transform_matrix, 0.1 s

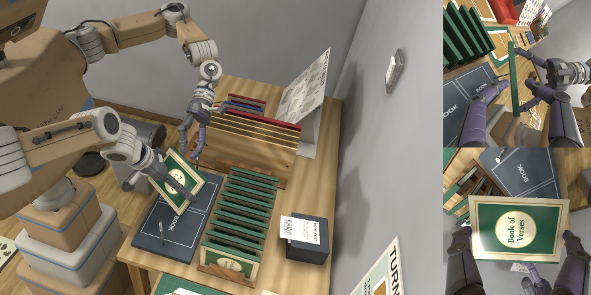R 417 49 227, 31 44 -84, -85 53 -4, 126, tips 0 -84 140, 0 85 139. L 429 111 281, 9 -88 -47, -38 -47 80, 26, tips 0 22 146, 0 -21 146. Base. Camera 680 -473 914, -19 69 -69, 94 32 6
right matrix: -0.429 -0.848 0.312 0.417 -0.728 0.529 0.437 0.049 -0.535 -0.040 -0.844 0.227; gripper: 0.126; thumb: 0.000 -0.084 0.140; index: 0.000 0.085 0.139
left matrix: 0.921 -0.380 0.091 0.429 -0.108 -0.471 -0.876 0.111 0.375 0.796 -0.474 0.281; gripper: 0.026; thumb: 0.000 0.022 0.146; index: 0.000 -0.021 0.146
base: 0.000 0.000 0.000

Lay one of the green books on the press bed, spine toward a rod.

right matrix: -0.514 -0.801 0.307 0.416 -0.681 0.599 0.422 0.049 -0.522 0.008 -0.853 0.226; thumb: 0.000 -0.067 0.147; index: 0.000 0.061 0.149
left matrix: 0.919 -0.379 0.106 0.430 -0.103 -0.491 -0.865 0.132 0.380 0.784 -0.491 0.311; gripper: 0.018; thumb: 0.000 0.015 0.144; index: 0.000 -0.010 0.143
